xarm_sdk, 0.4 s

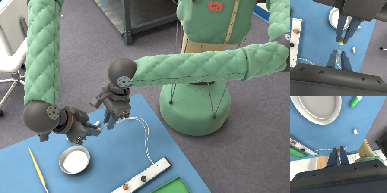R 807 -483 96, -34 45 -83, -79 -61 0, 11. L 776 -442 97, 21 -27 -94, -79 -61 0, 16. Camera 1212 -286 773, -64 -5 -77, -8 100 0
right.set_servo_cartesian([807.5, -483.0, 95.8, -179.9, 34.3, -52.3])
right.set_gripper_position(84)
left.set_servo_cartesian([776.1, -442.3, 96.5, -179.8, -19.9, -52.5])
left.set_gripper_position(126)

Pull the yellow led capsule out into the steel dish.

right.set_servo_cartesian([817.7, -496.0, 95.3, -179.9, 34.1, -52.3])
right.set_gripper_position(47)
left.set_servo_cartesian([776.1, -442.3, 96.6, -179.8, -19.8, -52.5])
left.set_gripper_position(69)
